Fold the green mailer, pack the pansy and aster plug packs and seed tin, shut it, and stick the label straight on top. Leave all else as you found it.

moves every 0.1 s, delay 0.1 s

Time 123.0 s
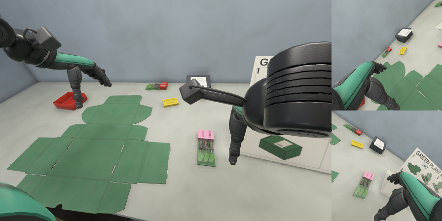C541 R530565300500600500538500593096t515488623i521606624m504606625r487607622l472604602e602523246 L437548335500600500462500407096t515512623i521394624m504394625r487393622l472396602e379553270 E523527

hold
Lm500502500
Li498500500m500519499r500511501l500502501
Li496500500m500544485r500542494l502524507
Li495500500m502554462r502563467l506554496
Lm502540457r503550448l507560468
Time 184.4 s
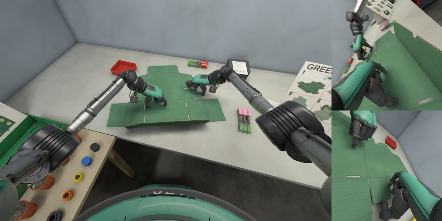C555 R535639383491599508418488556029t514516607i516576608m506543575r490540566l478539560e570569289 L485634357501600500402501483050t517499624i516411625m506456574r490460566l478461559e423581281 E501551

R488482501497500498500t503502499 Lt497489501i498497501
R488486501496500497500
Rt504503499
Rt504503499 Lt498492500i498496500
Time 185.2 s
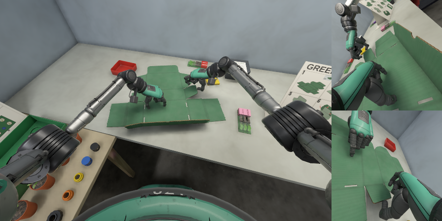C555 R533631383495600505418493556027t515518606i516576608m506543575r490540566l478539560e572568290 L485634357501600501401501483044t516493625i515411626m506456574r490460566l478461559e423581282 E501551

Rt504501499 Li499494499
R490500501499500500500e501498501 Lt500499500
R480492501498500499500 Lt500500501
R469487500t505501500 Lt500500501i499496499
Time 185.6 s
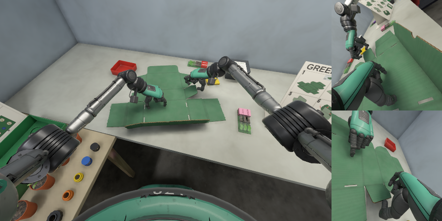C555 R532630383495600504417494556027t516518606i516576608m506543575r490540566l478539560e572566291 L485634357500600501401501483047t516494624i515409625m506456574r490460566l478461559e423581282 E501551

R462489499501500502500
R461499498502500505500t503500500 Lt501500500
R463509499503499505500 Li500500499
R465517500503497505500t500498501 Lt501502500i501501500
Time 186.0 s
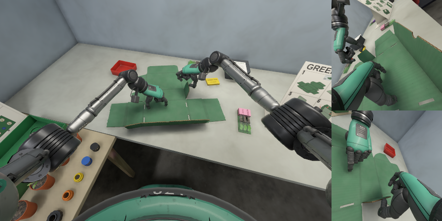C555 R518624382492599506418490556024t520521605i516576608m506543575r490540566l478539560e569568291 L486634357499600501402499483048t516494625i514405625m506456574r490460566l478461559e424581282 E501551

R467523500503497505500t499496501 Li501503501
R469523500504497506500t498497501 Li500504501
R474527499504497505500t498498500 Lt500502500i500504501
R483524500502497504500t498499500 Li500504501
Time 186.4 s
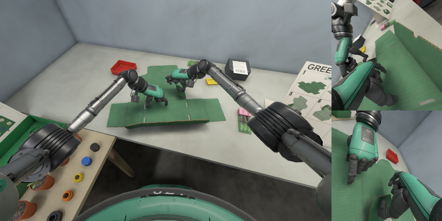C555 R505632381484598510416482551028t518517607i516576608m506543575r490540566l478539560e560571290 L486634357500600501402500483049t517495625i515406625m506456574r490460566l478461559e424581281 E501551

R491514501t498500500 Lt499503500i500505501
R502495503500501499500 Li500505501
R511476503499503496500 Li500506501
R519465502497503496500
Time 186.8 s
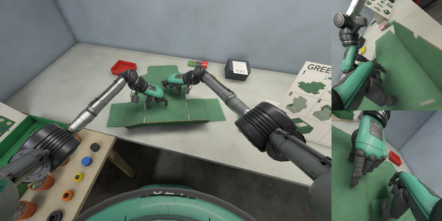C555 R503635381483598511416480550028t516517607i516576608m506543575r490540566l478539560e560571290 L486634357500600501402500483049t517496624i515407625m506456574r490460566l478461559e424581281 E501551

R524462502497503496500 Li500506501
R530468503497503497500t500501500e530489500 Li501506500
R536474504498503498500 Li501507500
R532484503498502498500 Lt499502499
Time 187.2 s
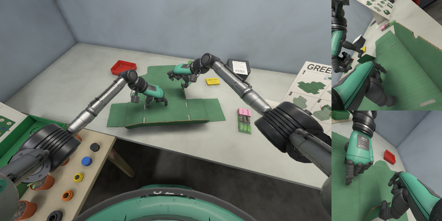C555 R514620382489599508417486555028t516517607i516576608m506543575r490540566l478539560e572567290 L486634357500600501402500483049t517497624i515408625m506456574r490460566l478461559e424581282 E501551

R517493502499501499500
Li501507501
R498501502
Li501508501
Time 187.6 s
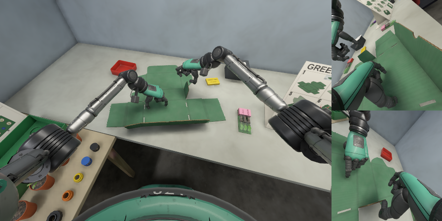C555 R520617382490599508418487556027t516518607i516576608m506543575r490540566l478539560e575566289 L486634357501600501402501483050t517497623i515408625m506456574r490460566l478461559e424581281 E501551

Lt499501501
Lt499500501i501509501
R505502489502498499500t499494505i499506505
R514504468507496497500t499490512i499511514 Li501509501
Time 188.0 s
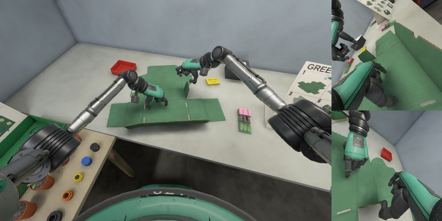C555 R520617382490599508418487556027t516517607i516576608m506543575r490540566l478539560e576567288 L486634357501600501402501482050t517497624i515408625m506456574r490460566l478461559e424581281 E501551

R521506451510495495500t499488515i499512515
R523505444511494495500t501493511 Lt498499500i500510501
R522505444510494495500t500498505
R522506444510494495500
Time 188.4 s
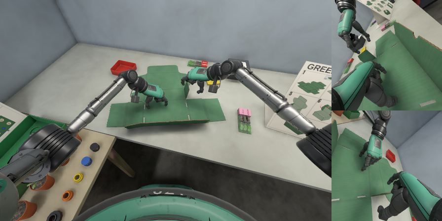C555 R529618363495597522413485548047t516505623i515590624m506543575r490540566l478539560e598572269 L486634357501600501402501482050t517497624i515408625m506456574r490460566l478461559e424581281 E501551

R522506445510493495500t499499500e544482450 Lt499499501
R523505445511493495500t500498500 Li502511501
R523505445511493495500 Lt499499501
R523506445510494495500
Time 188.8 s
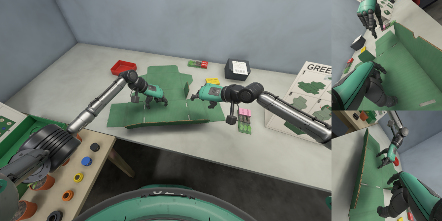C555 R539620341499593537409484537047t515504624i515590624m506543575r490540566l478539560e615562248 L486634357501600501402501482049t517497625i515409625m506456574r490460566l478461559e424581281 E501551

R522506448510494495500
R520505454509495496500 Li501510501
R517505460508495496500
R510512473505496497500
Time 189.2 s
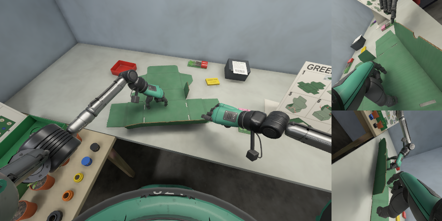C555 R549621321501586551405485528048t515504624i515590624m506543575r490540566l478539560e623543236 L486634357501600501402501482049t517497625i515409626m506456574r490460566l478461559e424581281 E501551

R503521488503497498500 Lt498499500
R500528504
R498529513
R499519519500500502500
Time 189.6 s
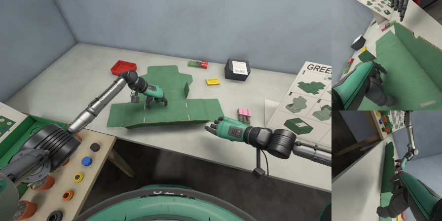C555 R550630317502584555404486524048t515504624i515590624m506543575r490540566l478539560e622548235 L486634357501600501402501482049t517497625i515409626m506456574r490460566l478461559e424581281 E501551

R501506521499500504500
R504498522499501505500
R502497524499504507500
R498499524499506509500e498494524
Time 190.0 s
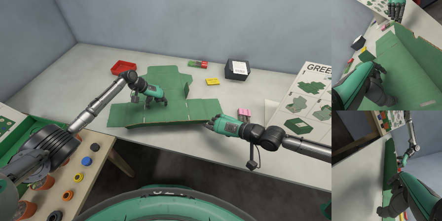C555 R551632324497584554405481525048t515504624i515590624m506543575r490540566l478539560e622547243 L486634357501600501402501482049t517497625i515409626m506456574r490460566l478461559e424581281 E501551

R495499521498507509500e498498520
R494498517496506507500e497504510
R490499511495506506500e497518497 Li502510500
R490498510495506506500e495524490
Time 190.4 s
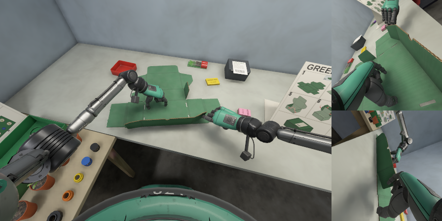C555 R548631331492585551410471534047t515504624i515588624m506543575r490540566l478539560e620549248 L486634357501600501402501482049t517497624i515410626m506456574r490460566l478461559e424581281 E501551

R493499509495506506500e494523490 Lt498499500
R496499507497504504500i500503500 Li501509500
hold
R499500503
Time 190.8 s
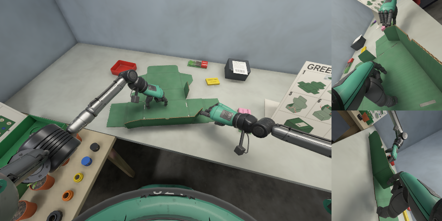C555 R546631334490587547415467542047t515504624i515589625m506543575r490540566l478539560e618556245 L486634357501600501402501482049t517497624i515410625m506456574r490460566l478461559e424581281 E501551

Li501508501
Lt498499500
Ri499503500
R497500501498501501500 Li501508501
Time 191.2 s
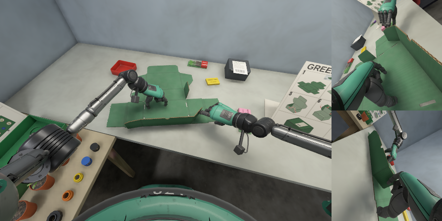C555 R546631334490587548415467542047t515504624i515589625m506543575r490540566l478539560e618556245 L486634357501600501402501482049t517497624i515410625m506456574r490460566l478461559e424581281 E501551

R492497502493505503500
R487495502487510505500 Li501507501
R486494503484513506500
R486492503483515506500
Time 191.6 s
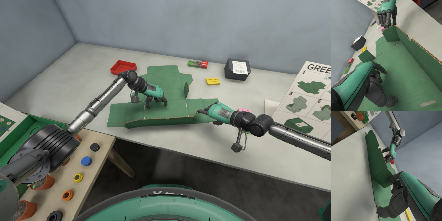C555 R542630333489592538421469553048t515504624i514590625m506543575r490540566l478539560e615563242 L486634357501600501402501482048t517497624i515410626m506456574r490460566l478461559e424581281 E501551

R484492502484516504500
R481492500486518501500
R481491499487520498500
R481490498488521497500i501501499
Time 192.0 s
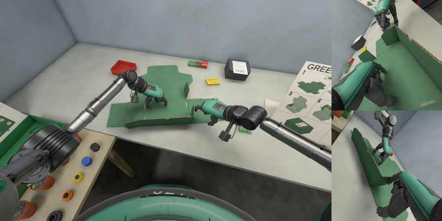C555 R536626333492598520438480576048t515504624i514590625m506543575r490540566l478539560e608574242 L486634357501600501402501482048t517497624i515410626m506456574r490460566l478461559e424581281 E501551

R480491497489521496500 Li501506500
R478493497490521496500
R474494496492522495500
R472495494494521495500
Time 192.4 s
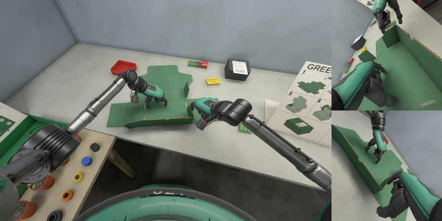C555 R529623331500600506464495593048t515504624i515590624m506543575r490540566l478539560e595586246 L486634357501600501402501482049t517497624i515410625m506456574r490460566l478461559e424581281 E501551

R479496495497514496500 Lt499499500
Ri501500501
Ri501499501 Li500506501
R498502501 Lt499500501
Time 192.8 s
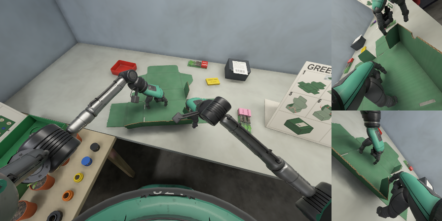C555 R523621328505600502480499598048t515504624i515591624m506543575r490540566l478539560e588590248 L486634357501600501402501482048t517496624i515409625m506456574r490460566l478461559e424581281 E501551

Rt500501499i500497497
R496503502t500505494i500491488
R495504503499500501500t501510486i501488484
R494505503t500510485i501490487
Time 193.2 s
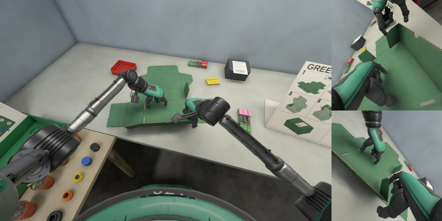C555 R522622329505600502479499598040t516508620i515583617m506543575r490540566l478539560e587590248 L486634357501600501402501483048t517496625i515410626m506456574r490460566l478461559e424581281 E501551

R494505503t501510489i502490494
R494505503500500501500t499497502i501490499
R494505503i501488500 Lt499501500
R493506503499500501500t501501501i501497499m500500499 Li501505500
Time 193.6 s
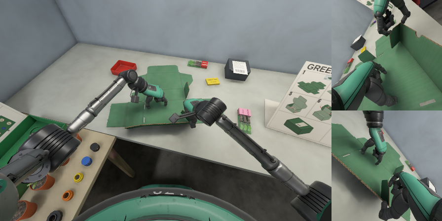C555 R520623329504600502480499598029t514513610i517570608m506543575r490540566l478539560e586591249 L486634357501600501402501483048t517496625i515410626m506456574r490460566l478461559e424581282 E501551

R493509504499500501500t502511495i500499498m500500498r500500498l500500499
R493510505t503513494i500499498m500500497l501500498
R493511505500500501500t504508497i500498499m500500497r500500497l501500497 Lt500501500
R493509505500500501500t502504499i500497500r500501498
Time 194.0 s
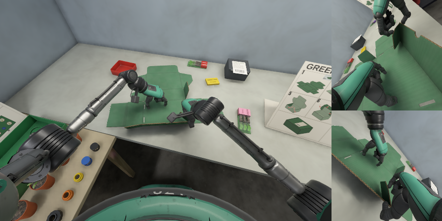C555 R517625329502600500480500598020t515520606i517567606m506543572r491540564l479539558e584592249 L486634357500600501402501482048t517497625i515410625m506456574r490460566l478461559e424581282 E501551

R494505503t500502500i500497500m500500498 Li501504501
R494504503501500501500t500504499i501495499m500500498r499501498l500501498
R494504503500500501500t500505499i501495498m500500497r499500498
R496504502t500506499i501494499m500500497r500500497l500501498 Lt499502499
